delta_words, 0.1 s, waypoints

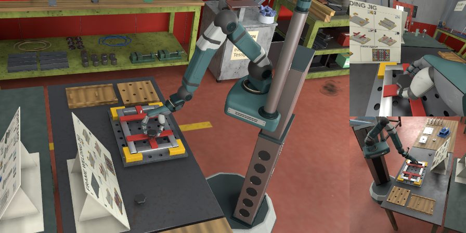R 3 1090 1265, -11 86 -50, -98 -1 21, 39, tips 16 18 124, 23 72 125, 6 72 124. Base. Camera 1196, 6 61 79, 100 -10 0

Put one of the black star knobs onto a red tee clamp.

R right 1 up 1 tipnear 4 cw 3 close 15t502530492i499486496m500484495 B500500501
